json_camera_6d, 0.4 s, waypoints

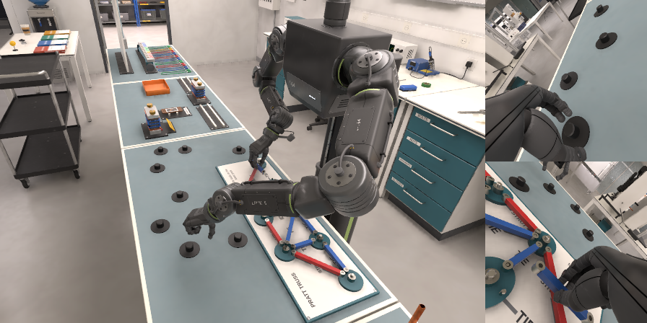R 64 14 1197, -3 83 55, -86 26 -44, 6, tips 13 34 105, 18 53 106, 3 52 106, -9 34 56, -18 33 51. L -121 209 895, -3 83 56, 93 23 -29, 43, tips 12 -11 104, 20 -67 106, 5 -67 105, -8 -34 56, -18 -33 50. Base. Camera 737, 3 -83 -55
{"right": {"position": [0.064, 0.014, 1.197], "rotation": [0.510, 0.485, -0.711, -0.860, 0.260, -0.439], "gripper": 0.006, "thumb": [0.013, 0.034, 0.105], "index": [0.018, 0.053, 0.106], "middle": [0.003, 0.052, 0.106], "ring": [-0.009, 0.034, 0.056], "little": [-0.018, 0.033, 0.051]}, "left": {"position": [-0.121, 0.209, 0.895], "rotation": [0.373, -0.511, 0.774, 0.927, 0.233, -0.293], "gripper": 0.043, "thumb": [0.012, -0.011, 0.104], "index": [0.020, -0.067, 0.106], "middle": [0.005, -0.067, 0.105], "ring": [-0.008, -0.034, 0.056], "little": [-0.018, -0.033, 0.050]}, "base": [0.000, 0.000, 0.000]}

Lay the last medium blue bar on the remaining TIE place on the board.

{"right": {"position": [0.101, 0.024, 1.213], "rotation": [0.472, 0.496, -0.729, -0.881, 0.240, -0.407], "gripper": 0.000, "thumb": [0.013, 0.055, 0.095], "index": [0.017, 0.043, 0.103], "middle": [0.004, 0.043, 0.102], "ring": [-0.009, 0.033, 0.055], "little": [-0.018, 0.033, 0.050]}, "left": {"position": [-0.161, 0.227, 0.896], "rotation": [0.374, -0.510, 0.775, 0.927, 0.229, -0.297], "gripper": 0.043, "thumb": [0.012, -0.011, 0.104], "index": [0.020, -0.067, 0.106], "middle": [0.005, -0.067, 0.105], "ring": [-0.008, -0.034, 0.056], "little": [-0.018, -0.032, 0.050]}, "base": [0.001, 0.000, -0.001]}
